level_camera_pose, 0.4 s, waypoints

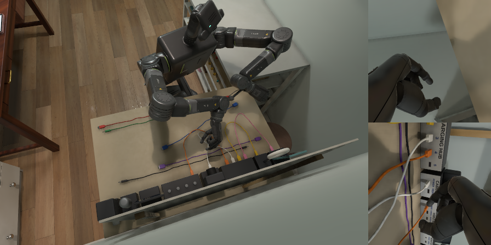R 159 929 319, -64 62 -45, 58 1 -82, 16, tips 15 25 124, 15 69 125, 6 44 74, -10 40 66, -21 39 59. L 502 928 630, 59 63 50, -65 0 76, 16, tips 15 -25 125, 15 -68 126, 6 -44 74, -10 -40 66, -22 -39 60. Base. Camera 997, 5 90 43, 100 -6 0
R540732330436562455558501418016t500500500i500500500m500500500r500500500l500500500 L625732407559563550435500576016t500500500i500500500m500500500r500500500l500500500 B500500500

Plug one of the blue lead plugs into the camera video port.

R540732330436562455558501418017m500500499r500500499 Lm500500499 B462459462
